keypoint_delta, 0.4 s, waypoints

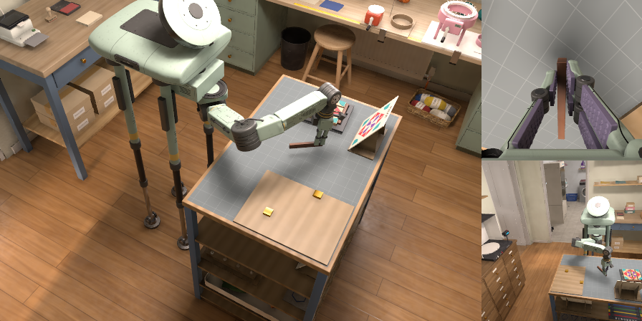R 357 1374 1329, -1 100 0, 13 0 -99, 11. Base. Camera 1455, 2 75 66, 100 -2 0

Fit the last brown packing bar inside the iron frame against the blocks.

R562500613515500495490500507
